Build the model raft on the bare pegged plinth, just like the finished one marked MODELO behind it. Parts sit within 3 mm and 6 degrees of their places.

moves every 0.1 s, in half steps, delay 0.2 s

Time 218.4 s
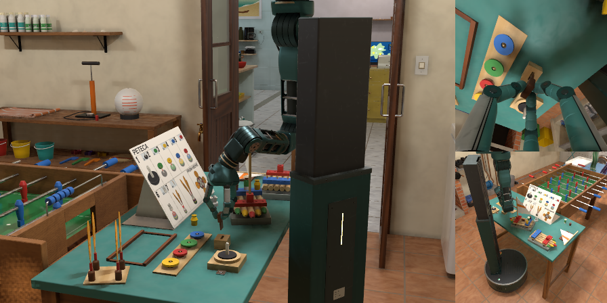C514 R496643637497599488596500473010t500482653i510506650m491505650e557593689

R485464605497546503500
R487460606498548504500
R490458606498550504500
R493458606500552506500
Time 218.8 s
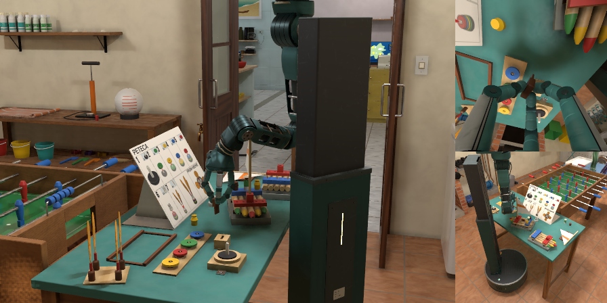C514 R492637654493599487587500451010t500482653i510506650m491505650e565592692

R496458606500554506500
R502458606500554506500
R506460608501556507500
R511462608501558507500
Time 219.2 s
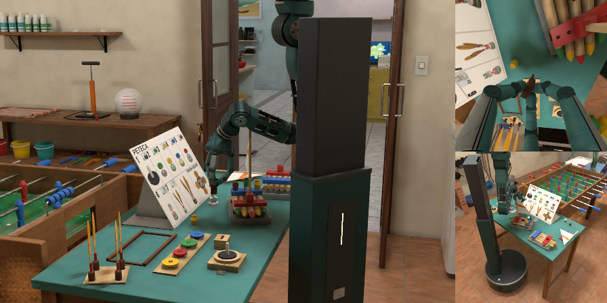C514 R490628679484598489560501420010t500482653i510506650m491505650e570591688

R516464607500558506500
R521468604500558503500
R529474603500558503500
R537482598499560501500
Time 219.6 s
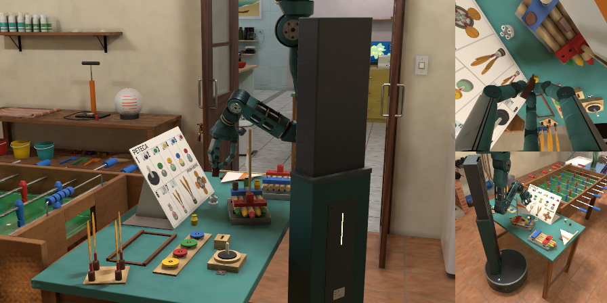C514 R491619701476597495524501403010t500482653i510506650m491505650e569592680

R548490592499560499500
R553496589497560497500
R558504585496560496500
R562514584496558496500
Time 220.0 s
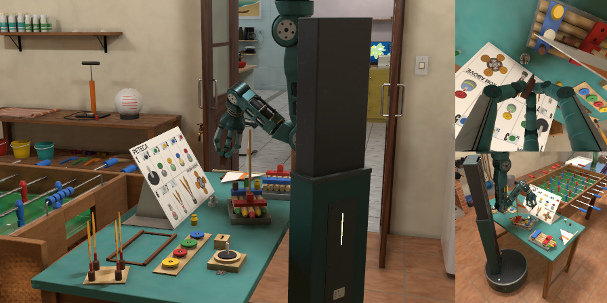C514 R499615722475597504482499402010t500482653i510506650m491505650e561593677

R565522581496558493500
R572530577498558491500
R575534575499558490500
R579540569499558490500
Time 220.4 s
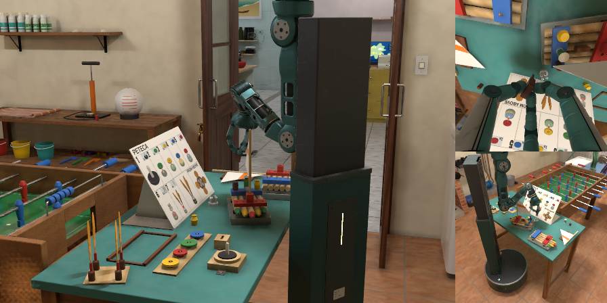C514 R512618740480598510443497418010t500482653i510506650m491505650e554593679

R579544564498560489500
R576548558498560489500
R571548552499558490500
R564548544498558491500
